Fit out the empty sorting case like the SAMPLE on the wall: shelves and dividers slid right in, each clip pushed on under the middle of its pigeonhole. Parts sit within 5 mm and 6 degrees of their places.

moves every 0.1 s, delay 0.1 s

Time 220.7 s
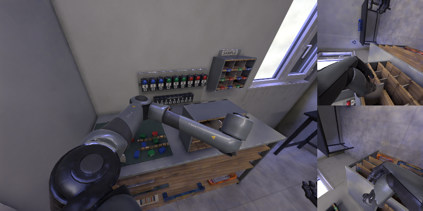C533 R657619295524489596530595503040t517519623i526575625m506575625r485575621e610578167 L584598346487568572401494489013t517468623i525438625m506438625r487460567e483563343 E544533

L495511497530502515500e526501492
L495511497529502515500e523501492
L494509507521501511500e514499495
L494504520511500505500
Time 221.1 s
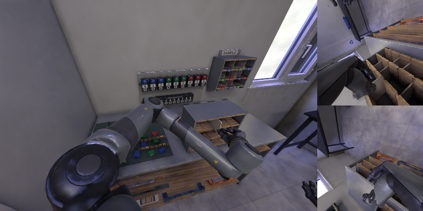C533 R657619295524489596530595503040t517519623i526575625m506575625r485575621e610578167 L582602345479521595404476484013t517468623i525438625m506438625r487460567e495562340 E544533

L492502529504500502500
L492501531
L493500527
L495500521
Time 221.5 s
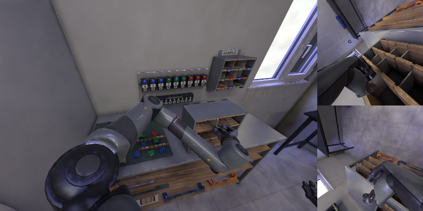C533 R657619295524489596530595503040t517519623i526575625m506575625r485575621e610578167 L579603356478514597405474482013t517468623i525438625m506438625r487460567e490561341 E544533

L497500515
L498500509
L499500504
hold
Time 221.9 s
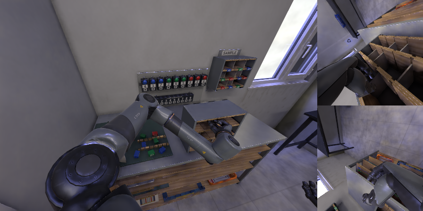C533 R657619295524489596530595503040t517519623i526575625m506575625r485575621e610578167 L577603363478515596405474482013t517468623i525438625m506438625r487460567e486560343 E544533

hold
hold
L500500494
L502500486
L505499473500501500500e513501496
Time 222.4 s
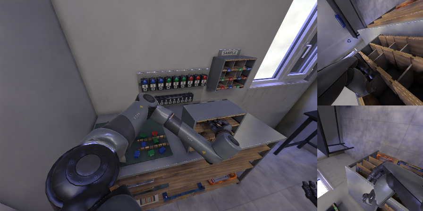C533 R657619295524489596530595503040t517519623i526575625m506575625r485575621e610578167 L577603362478514596405474482013t517468623i525438625m506438625r487460567e486561343 E544533

L502494464499504499500t500503500i500498500m500498500e508497498
L486482466496513496500i500497500m500497500
L469472474492522494500t500503500
L462474481490527494500
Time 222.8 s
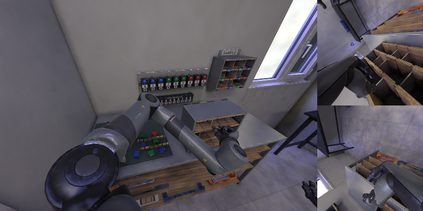C533 R657619295524489596530595504040t517519623i526575625m506575625r485575621e609578168 L574598348492519598403477497018t517470624i525436625m506436625r487460567e476556345 E544533

L465486486490529496500
L477506489491530501500
L486524490492531504500
L484535493492531507500
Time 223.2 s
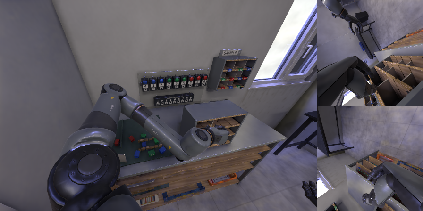C533 R657618295524489596531595503040t517519623i526575625m506575625r485575621e611578167 L566594341529531590408483536020t517471624i525435625m506435625r487460567e453549343 E544533

L476538497492528510500
L464532499492523510500
L457522501493518509500
L459516502495514508500
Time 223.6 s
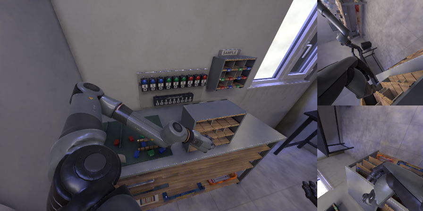C533 R657619295524489596530595503040t517519623i526575625m506575625r485575621e610578167 L556609338557546568432480571020t517471624i525435625m506435625r487460567e432546335 E544533

L466513502497510507500
L471510502497507506500
L473507502497506505500
L471507502497507505500
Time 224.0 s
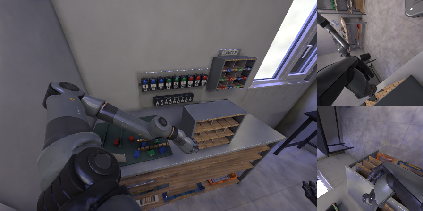C533 R657618295524489596530595503040t517519623i526575625m506575625r485575621e610578167 L541615338562556555447479582020t517471624i525435625m506435625r487460567e421542327 E544533

L461508502497508506500
L448510503496510508500
L442510502495511509500
L440510503495511509500e500470480
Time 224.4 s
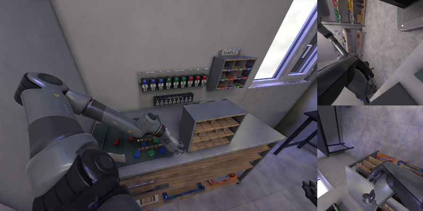C533 R657618295524489596530595503040t517519623i526575625m506575625r485575621e610578167 L524619339563564544460479589020t517471624i525435625m506435625r487460567e417531319 E544533

L440510503496511509500
L441510503496511509500
L440510504495511510500
L441509504496510510500
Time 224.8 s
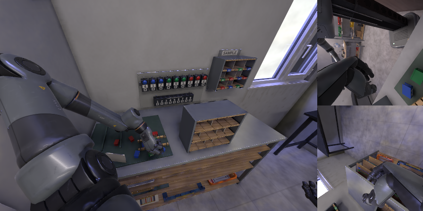C533 R657619295524489596530595503040t517519623i526575625m506575625r485575621e610578167 L495624339560575527480481596020t517471624i525435625m506435625r487460567e418518310 E544533

L441509503496509510500
L440508503496510510500
L439508503496510510500
L440508503496509509500
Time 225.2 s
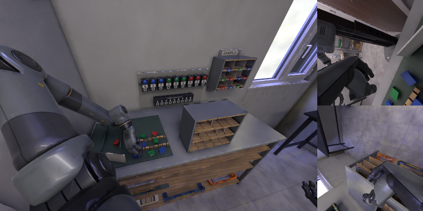C533 R657619295524489596530595503040t517519623i526575625m506575625r485575621e610578167 L469627340553584514497485599020t517471624i525435625m506435625r487460567e419515309 E544533

L440508503496509509500
L439508503496509510500
L440507503496509510500
L443507503497509509500
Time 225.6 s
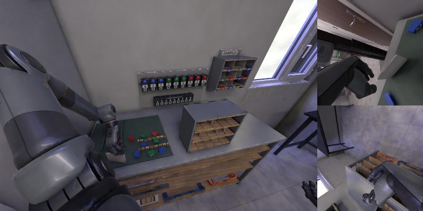C533 R657619295524489596530595503040t517519623i526575625m506575625r485575621e610578167 L446630341545589504510491599020t517471624i525435625m506435625r487460567e419516310 E544533

L455506502497507507500
L468504502498504506500
L484503501
L495501500500501502500
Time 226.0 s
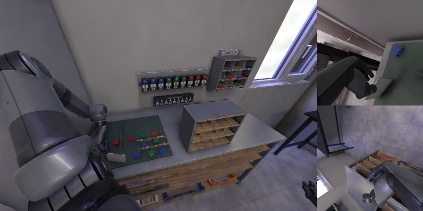C533 R657619295524489596531595503040t517519623i526575625m506575625r485575621e610578167 L427632342536593496520496598020t517471624i525435625m506435625r487460567e419519312 E544533

L499500500
hold
L500501499
L500504499
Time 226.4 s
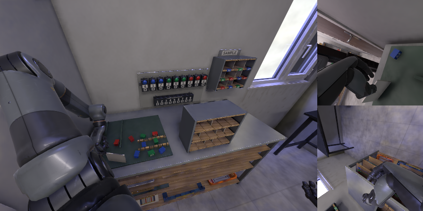C533 R657619295524489596530595503040t517519623i526575625m506575625r485575621e610578167 L425632342534594496521496598020t517471624i525435625m506435625r487460567e419519312 E544533

L500507498
L501512497
L503516497
L504517498
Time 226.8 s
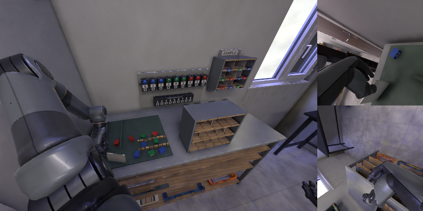C533 R657619295524489596530595503040t517519623i526575625m506575625r485575621e610578167 L425636341534594496521497598020t517471624i525435625m506435625r487460567e419521313 E544533

L505516500
L505513500
L504509499
hold
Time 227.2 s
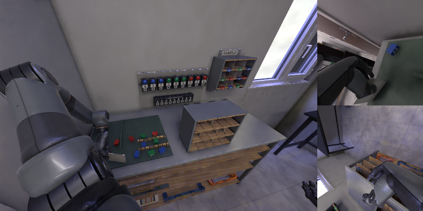C533 R657619295524489596530595503040t517519623i526575625m506575625r485575621e610578167 L427643340534594496521497598020t517471624i525435625m506435625r487460567e417526315 E544533

hold
L500500500t500497500i500504500m500503500
Lt500494500i499507500m500505500
Lm500505500
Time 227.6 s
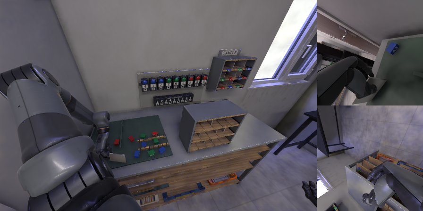C533 R657619295524489596530595503040t517519623i526575625m506575625r485575621e610578167 L428644340534594496521497598019t517471624i525436625m506436625r487460567e417526316 E544533

Lt500495500i499507499m500506500
Lt500496500i499507499m500506500
Lt500496500i499506500m500506500
Lt500495500i500503500m500506500
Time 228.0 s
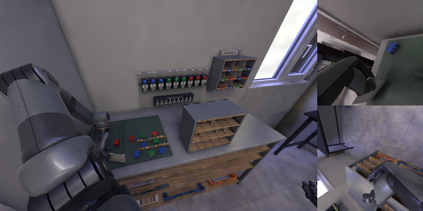C533 R657619295524489596530595503040t517519623i526575625m506575625r485575621e610578167 L428644340534594496521497598005t517465624i524445625m506443625r487460567e417526316 E544533

Lt501494498i500503498m500502498
Lt501487495i500506496m500504496r500500497
Lt502481492i499510495m500507495
Lt502483493r500500497
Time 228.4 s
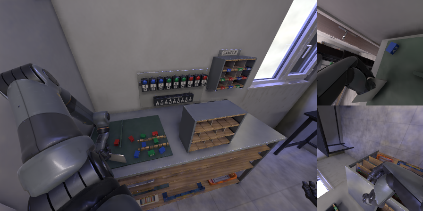C533 R657619295524489596530595503040t517519623i526575625m506575625r485575621e610578167 L428644340534594496521497598000t517463623i524446624m506446624r487460566e417526316 E544533

Lr500500497
Lr500500497
Lr500500497
hold
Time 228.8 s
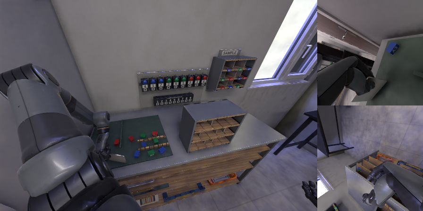C533 R657619295524489596530595503040t517519623i526575625m506575625r485575621e610578167 L428644340534594496521497598000t517461623i524446624m506446624r487460562e417526316 E544533

L500499500r500500497
L500493500
L502485500
L512479499495501498500r500499499
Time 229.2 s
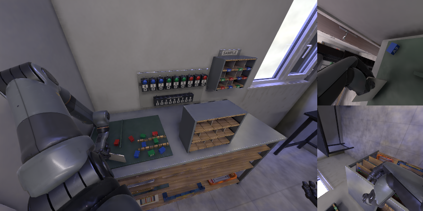C533 R657619295524489596531595503040t517519623i526575625m506575625r485575621e610578167 L428642340534594496521497598000t517461623i524446624m506446624r487460558e417525315 E544533

L525477497487501494500
L539490496480500491500
L552505495475499489500r500499499
L558510494476496489500
